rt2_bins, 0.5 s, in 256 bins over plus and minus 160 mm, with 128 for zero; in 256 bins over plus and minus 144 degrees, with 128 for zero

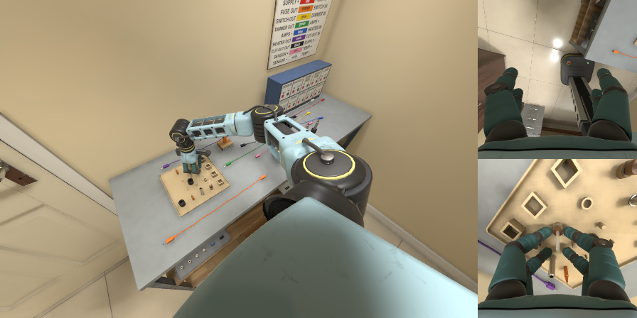R 534 -282 31, 0 0 -100, -55 84 0, 16, tips 19 -16 131, 19 17 131, -19 16 131, -19 -17 131. L 391 270 327, 0 0 -100, 0 -100 0, 112, tips 19 66 131, 19 -66 131, -19 -66 131, -19 66 131. Base. Head -52 50. Camera 102 -61 619, 40 -51 -76, -78 -62 0

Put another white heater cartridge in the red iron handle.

0 128 128 131 128 128 128 255 128 141 122 128 109 118 128 108 118 128 147 118 128 128 128 128 128 128 0 128 128 128 128 128 128 128 128 128 128 128 128 128 128 128 128 128
